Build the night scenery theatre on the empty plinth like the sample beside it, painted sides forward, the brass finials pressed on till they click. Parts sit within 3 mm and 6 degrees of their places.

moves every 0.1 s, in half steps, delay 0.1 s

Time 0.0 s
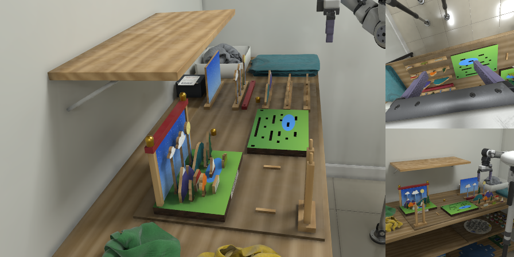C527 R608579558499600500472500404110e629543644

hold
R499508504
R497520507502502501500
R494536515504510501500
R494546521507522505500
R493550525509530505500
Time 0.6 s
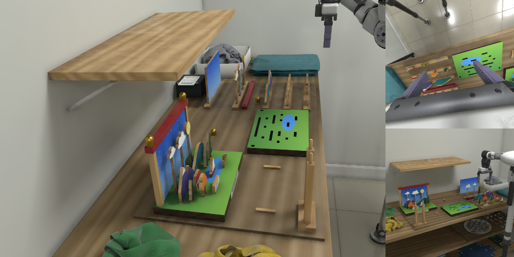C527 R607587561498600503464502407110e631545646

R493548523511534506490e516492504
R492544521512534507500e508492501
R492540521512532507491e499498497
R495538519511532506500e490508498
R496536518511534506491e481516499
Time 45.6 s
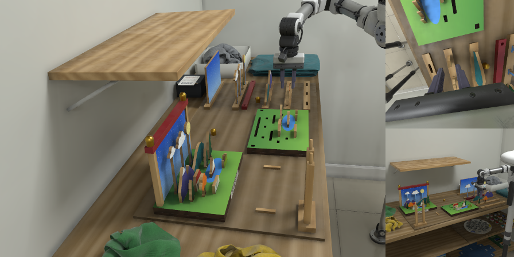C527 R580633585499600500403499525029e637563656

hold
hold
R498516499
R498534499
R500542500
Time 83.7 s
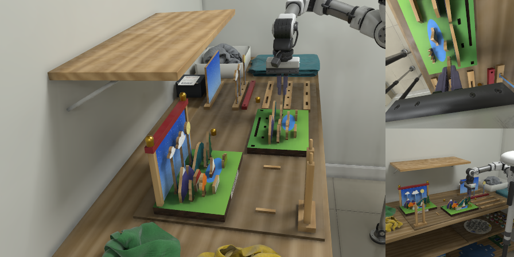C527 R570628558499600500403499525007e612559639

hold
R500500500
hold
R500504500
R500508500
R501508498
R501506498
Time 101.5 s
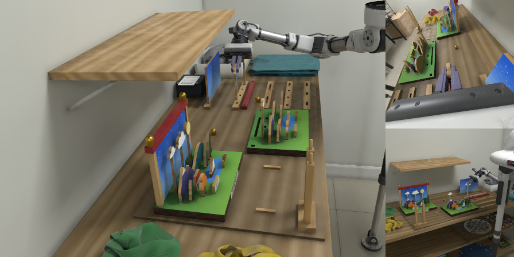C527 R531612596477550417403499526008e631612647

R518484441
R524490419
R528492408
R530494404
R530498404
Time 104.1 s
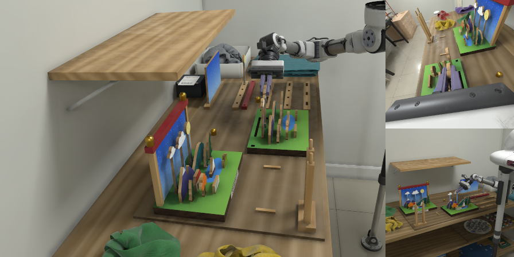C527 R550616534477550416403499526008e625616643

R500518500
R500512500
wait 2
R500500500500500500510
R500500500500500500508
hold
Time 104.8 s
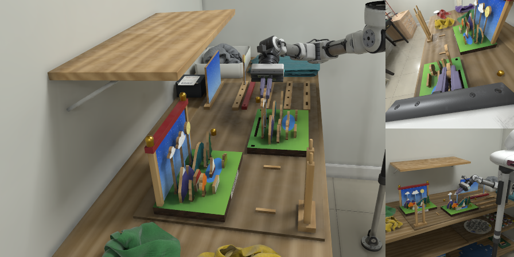C527 R550619534477550416403499526008e626617643

hold
R500498500
R500484500
R499468502
R501452513
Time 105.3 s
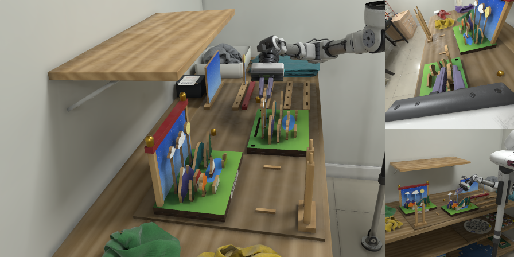C527 R550616534477550416403499526016e625615643

R506442530503500499507
R513446561510500497500
R518460588517500496513
R521472604521500495500
R520482610524500494500
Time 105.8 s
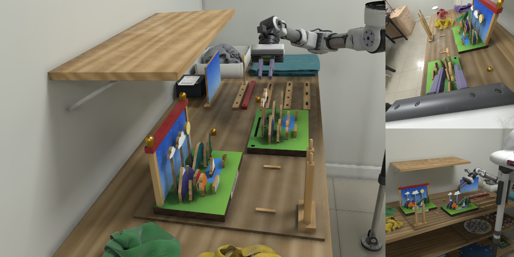C527 R553603549478557421403498526029e632604649

R522488613527500491500
R521492615530500490500
R521496615533498491500
R518500616535498492500
R516502617535500492500
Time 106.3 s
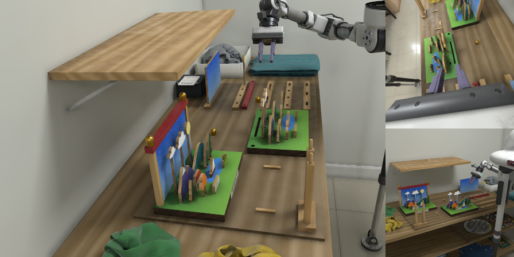C527 R558600580483578440403498525029e644590654

R515504619536500490500
R512504620536500490500
R506506620536500490500e517446500
R500510620534500489500e513450499
R493510619533500491500e508438495
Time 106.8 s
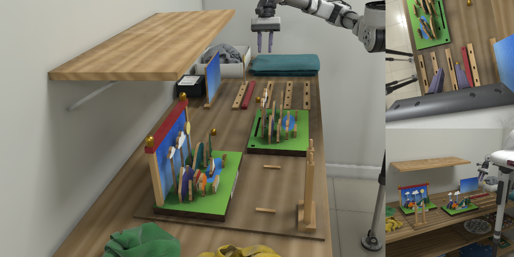C527 R561601612490594468403498525029e650577654

R482512617531500492500e499434491
R472514613531502492500
R458520606528500493500
R446524597524500494500
R444532579517500496500
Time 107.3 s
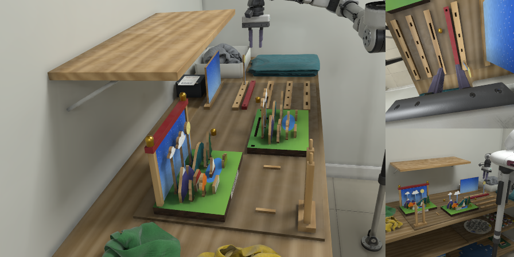C527 R554604643497600494403499525029e643566652

R450538560511500498500
R468538535
R487530512
R497518503
hold
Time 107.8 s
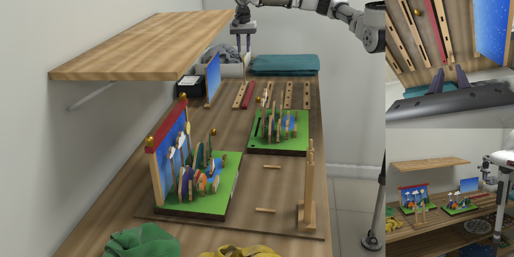C527 R545612653499600500403499525029e636568651

hold
hold
R499516497
R499534497
R500542500
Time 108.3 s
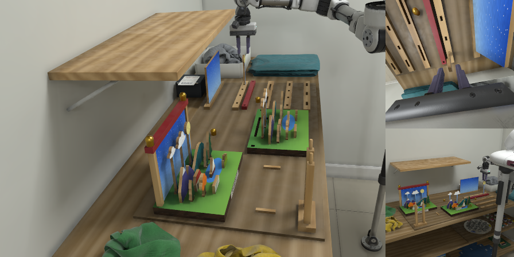C527 R545615653498600500403498525029e636570652

R500538500500500500489
R498524499
R501514498
R500506500
hold
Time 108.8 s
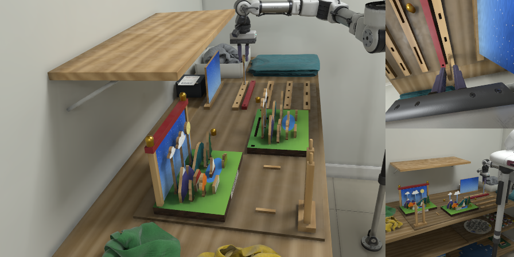C527 R545622653498600500403498525018e637573652

R500500500500500500483
hold
hold
hold
R500496500
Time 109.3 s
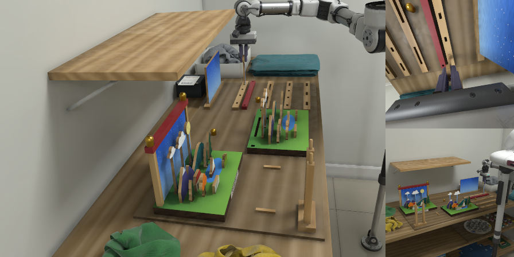C527 R545622653498600500403498525007e637573652

R500484500
R503470499
R517452483
R534442466
R550446446
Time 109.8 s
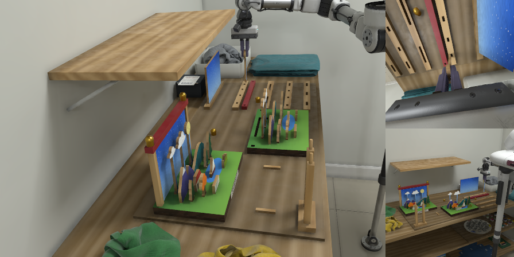C527 R549613650498600501403498525007e640568652

R559458428
R556470414
R546478406
R531484401
R518488396
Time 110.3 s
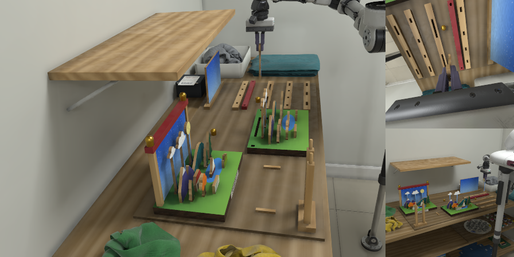C527 R562605626498600501403498525007e649562652

R507492391
R499494390
R493496393
R492498392
R487502393
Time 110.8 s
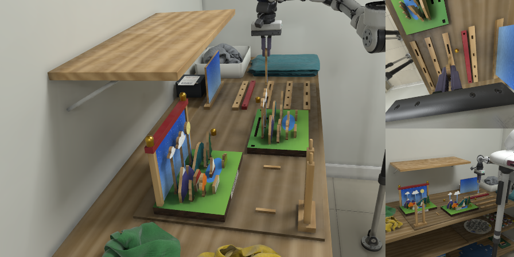C527 R562603597499600500403499525007e637557649

R484506394
R482508395
R482510395
R482516395
R482522399
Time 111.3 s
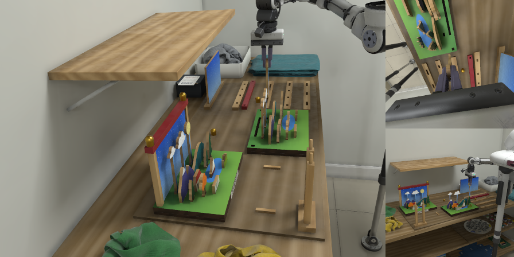C527 R558606568499600500403499525007e615552639

R483532415
R488538436
R494534466
R498526489
R500514500
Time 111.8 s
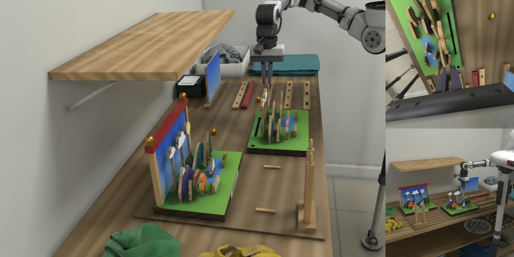C527 R555615553498600500403499525007e603553631

R500504500
R500500500
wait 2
R500504500
R500510500
R500510500
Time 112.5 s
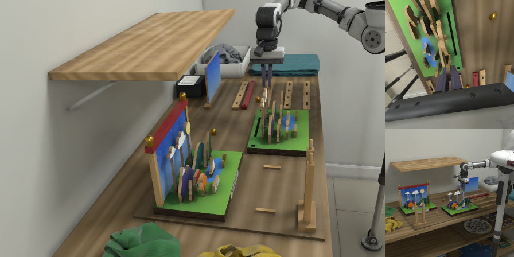C527 R555616553498600499403499525007e603554631

R500508500
R500506500
R500508500
R500514500
R500516500
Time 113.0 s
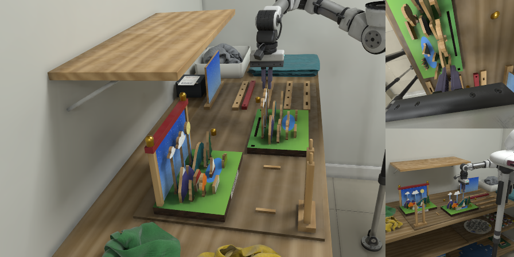C527 R555619553498600499403499525007e602555631

R500512500
hold
hold
R500500500500500500510
R500500500500500500508
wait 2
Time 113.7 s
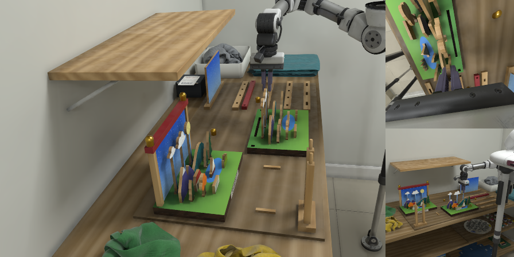C527 R555620553498600499403499525010e602556632

hold
hold
R500498500
R500486500
R499468502
